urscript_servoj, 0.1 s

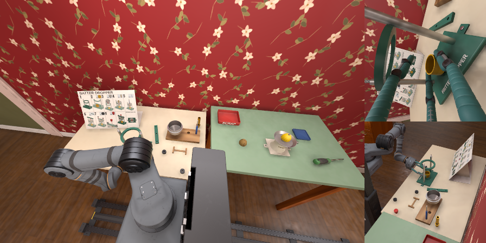R joints 55 -65 91 118 -113 84 36, 347 -377 69, -1 -96 -28, -86 15 -48, 65. Torso joints 796. Base. Camera -49 90 869, 9 -66 -74, -99 -14 0
servoj([0.9636, -1.1411, 1.5914, 2.0591, -1.9691, 1.4590, 0.6341])
rq_move(126)
set_torso([0.796])
set_base([0.000, 0.000, 0.0000])

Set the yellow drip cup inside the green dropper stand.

servoj([0.9804, -1.1333, 1.6160, 2.0303, -2.0047, 1.4862, 0.6178])
rq_move(136)
set_base([0.000, 0.000, 0.0001])
